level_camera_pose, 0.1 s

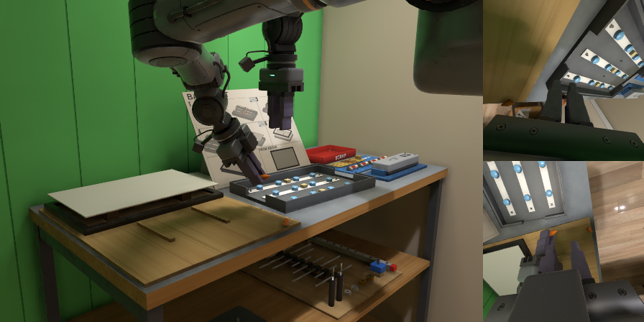R 87 129 939, 0 100 0, 62 0 -78, 24. L 39 259 964, 51 83 22, 36 -44 82, 12. Base. Camera 342, 0 22 97, 100 0 0
R522532485500600500562500422024 L510565491551583522536456582012 B500500500

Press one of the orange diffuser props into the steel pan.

L511562491560576526523453585000
